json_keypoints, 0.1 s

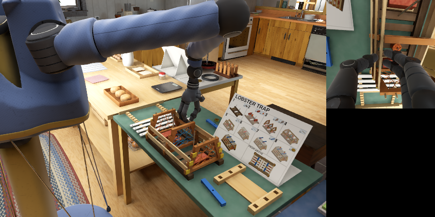R 678 -116 928, -7 -2 -100, -98 -19 7, 13, tips 0 -18 177, 15 17 178, -15 17 178. Camera 96 -1127 1575, 35 82 -45, 92 -39 1
{"arm": {"points": [686.5, -113.2, 1047.3, 694.2, -113.0, 926.4, 662.1, -119.1, 928.8], "thumb": [0.0, -18.2, 176.6], "index": [15.2, 17.2, 178.1], "middle": [-15.2, 17.1, 177.7]}}

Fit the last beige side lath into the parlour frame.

{"arm": {"points": [686.3, -111.2, 1052.8, 693.1, -111.3, 932.0, 662.9, -117.0, 934.3], "thumb": [0.0, -16.2, 176.6], "index": [15.2, 17.1, 178.1], "middle": [-15.2, 16.6, 177.7]}}
